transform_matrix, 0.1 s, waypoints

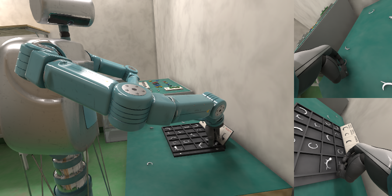R 628 -167 11, 0 0 -100, 60 80 0, 3, tips 18 33 106, 18 58 107, 7 44 67. L 400 201 -4, 1 0 -100, -47 -88 0, 0, tips 18 -38 106, 19 -55 108, 6 -43 74. Base. Camera 338 -770 372, 7 97 -23, 99 -10 -8
right matrix: -0.796 0.605 0.000 0.628 0.605 0.796 0.004 -0.167 0.003 0.003 -1.000 0.011; gripper: 0.003; thumb: 0.018 0.033 0.106; index: 0.018 0.058 0.107; middle: 0.007 0.044 0.067
left matrix: 0.883 -0.469 0.005 0.400 -0.469 -0.883 0.002 0.201 0.004 -0.004 -1.000 -0.004; gripper: 0.000; thumb: 0.018 -0.038 0.106; index: 0.019 -0.055 0.108; middle: 0.006 -0.043 0.074
base: 0.000 0.000 0.000

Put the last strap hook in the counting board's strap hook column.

right matrix: -0.876 0.482 0.002 0.577 0.482 0.876 0.003 -0.182 0.000 0.004 -1.000 0.041; gripper: 0.008; thumb: 0.018 0.030 0.106; index: 0.018 0.062 0.108; middle: 0.007 0.044 0.074
left matrix: 0.886 -0.463 0.002 0.400 -0.463 -0.886 0.001 0.201 0.001 -0.002 -1.000 -0.005; thumb: 0.018 -0.042 0.105; index: 0.019 -0.051 0.106; middle: 0.006 -0.043 0.071
